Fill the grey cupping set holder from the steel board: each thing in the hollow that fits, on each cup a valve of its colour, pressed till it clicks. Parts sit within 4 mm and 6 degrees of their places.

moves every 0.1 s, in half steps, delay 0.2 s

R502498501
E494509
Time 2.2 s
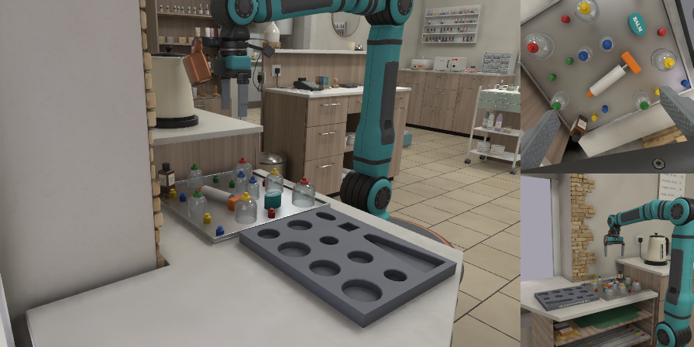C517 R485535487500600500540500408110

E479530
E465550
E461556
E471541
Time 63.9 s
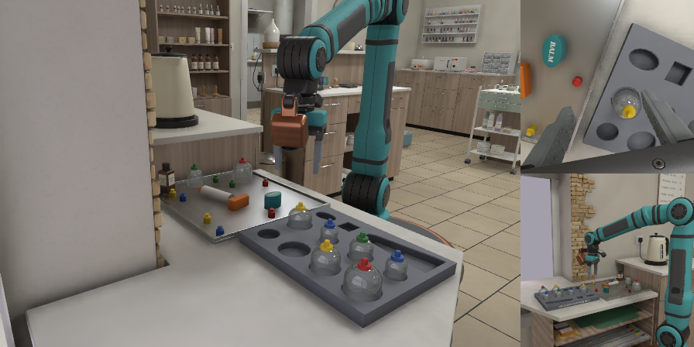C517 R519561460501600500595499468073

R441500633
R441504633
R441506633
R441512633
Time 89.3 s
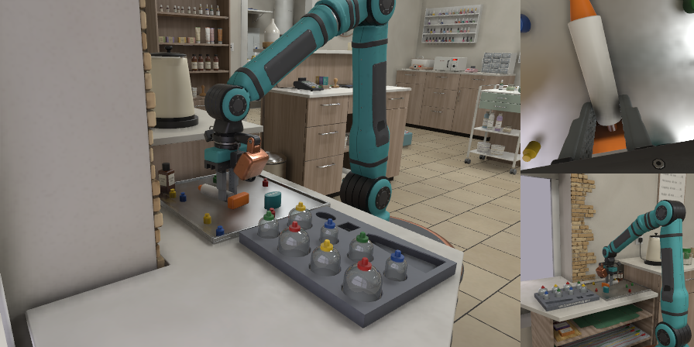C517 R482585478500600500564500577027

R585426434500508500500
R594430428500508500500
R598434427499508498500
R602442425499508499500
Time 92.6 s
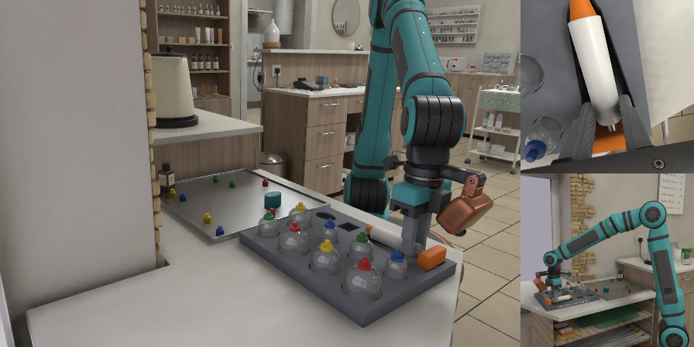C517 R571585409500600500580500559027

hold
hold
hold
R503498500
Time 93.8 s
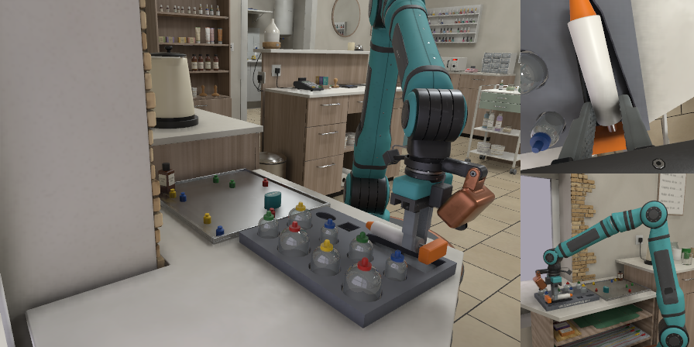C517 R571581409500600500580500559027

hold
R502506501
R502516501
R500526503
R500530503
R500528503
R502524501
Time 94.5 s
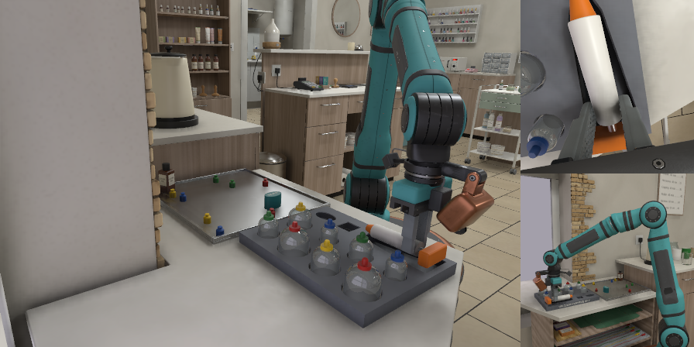C517 R571584409500600500580500559027

R502522501
hold
hold
hold
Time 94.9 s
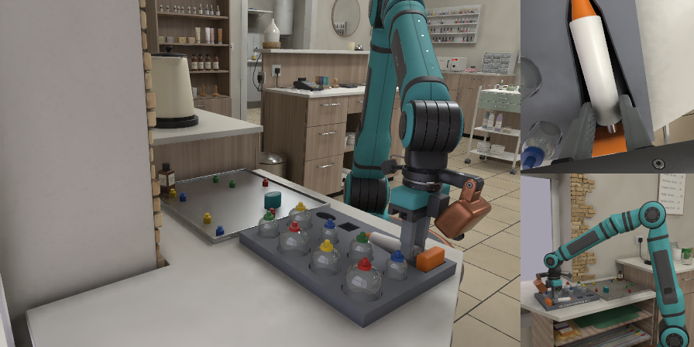C517 R571587409500600500580500559027

R502502501498498499510
R502502501498498499504
R502500501
hold
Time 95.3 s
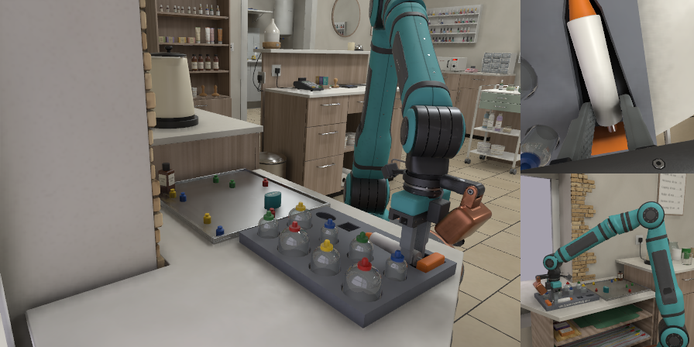C517 R571588409499600500580500560032

hold
hold
hold
hold
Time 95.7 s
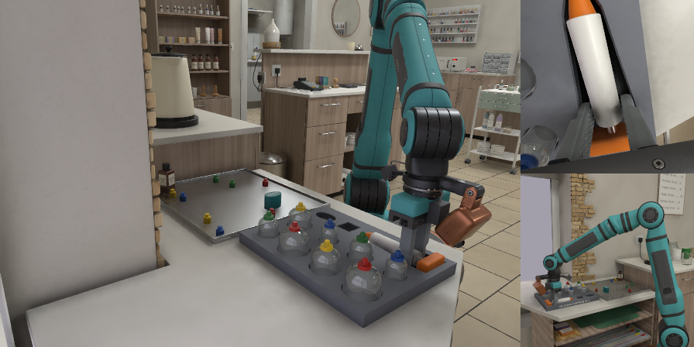C517 R571589409500600500580500560031

hold
hold
R500496503
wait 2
R500476503
R500452503
R499416504502498501500
R490394510502496501500
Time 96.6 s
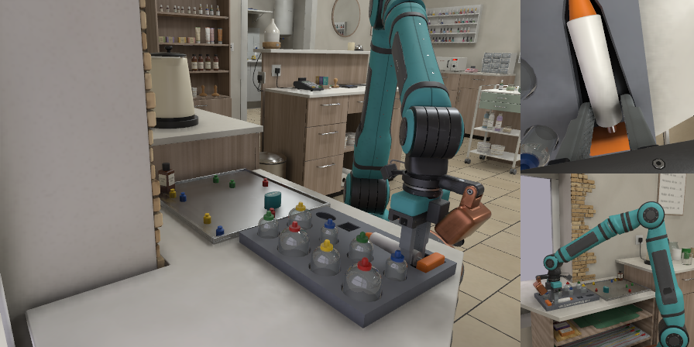C517 R571587409500600500580500560031

R466394525503492502500
R436408547503490502516
R408438565505488504500
R393464578505488504500
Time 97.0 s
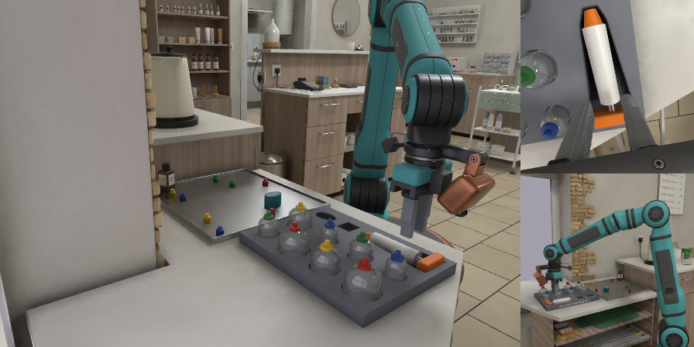C517 R568572411499600501578500562031

R384484583505488504500
R380494586506488505500
R378496587506488505500
R378500586506488505500
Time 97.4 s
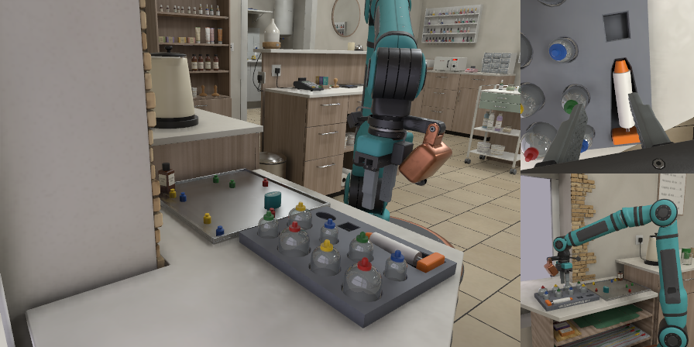C517 R551566423498600503574500568047

R378498586503488506500
R377498586503488506500
R378498587504488507500
R377500588505488506500
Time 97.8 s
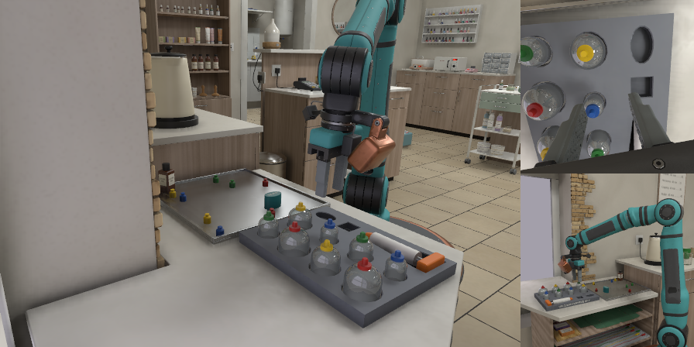C517 R533566435496600505569500572047

R378498586505488506500
R376498586505488506500
R377498587505488506500
R377498587503488507500
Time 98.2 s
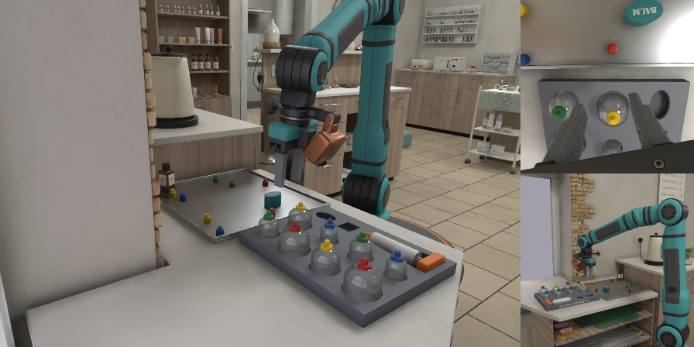C517 R511566450493600506564500577047

R377498586503488508500
R377498586503488508500
R378500587505488506500
R377500586503488505500
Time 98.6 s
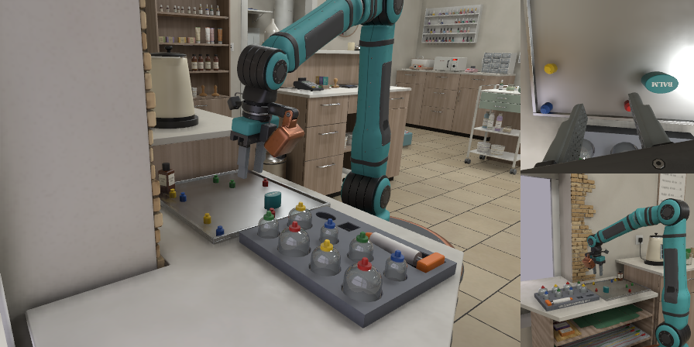C517 R491566464489599507558500581047

R377502586503488505500
R377504585504488507500
R376504585504488507500
R377504583504488507500
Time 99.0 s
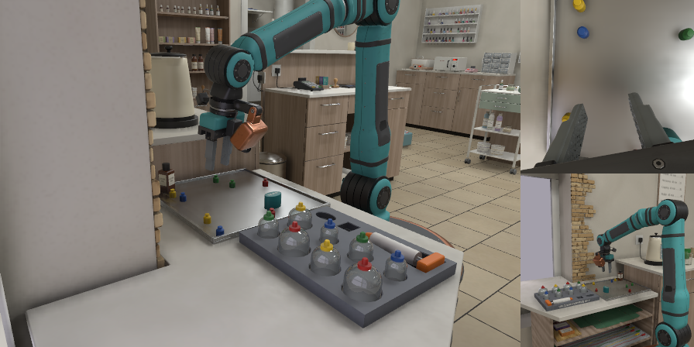C517 R471566478487599508552500585047

R386506578504490507500
R399508570503492505500
R421506556
R443508541
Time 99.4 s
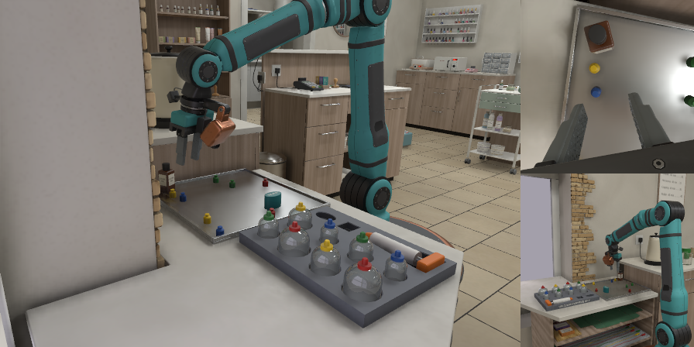C517 R451567491483598509547500588047

R465504525
hold
hold
hold
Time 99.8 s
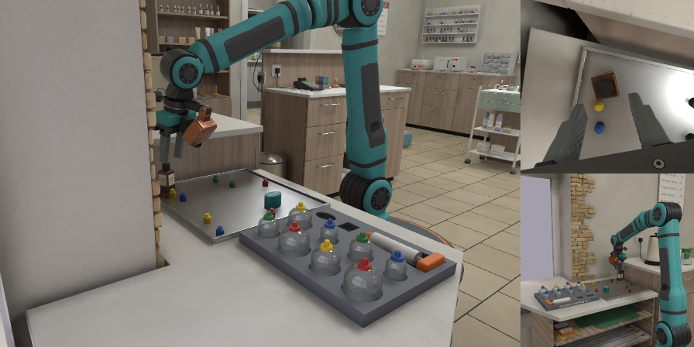C517 R442568497482598509546500589047

hold
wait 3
R503500501
hold
hold
